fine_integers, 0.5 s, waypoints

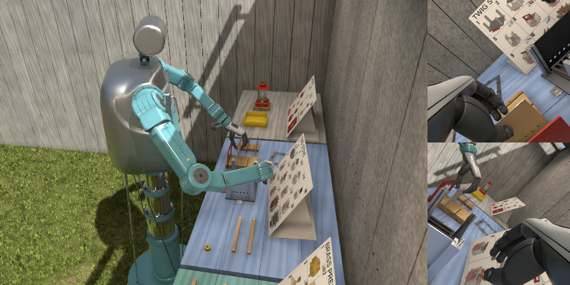R 495 -172 141, 17 30 -94, 47 81 34, 20, tips 15 29 125, 23 65 126, 6 64 126. L 442 173 114, 7 -3 -100, -94 34 -8, 18, tips 15 -30 124, 24 -63 125, 6 -63 125. Base. Camera 107 -1424 1073, 11 86 -50, 99 -14 -3
49538,-17199,14146,7838,29076,5188,2008,1507,2939,12477,2337,6475,12584,623,6419,12572,44246,17335,11395,-17821,25312,-1046,1755,1529,-3031,12446,2378,-6280,12502,644,-6292,12536,0,0,0

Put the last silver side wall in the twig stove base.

49513,-17177,14177,7838,29076,5191,2048,1521,2838,12480,2335,6480,12582,620,6424,12569,44342,17343,11076,-17691,25398,-1060,1056,1529,-3531,12446,2378,-5980,12502,644,-5892,12536,-11,-2,0
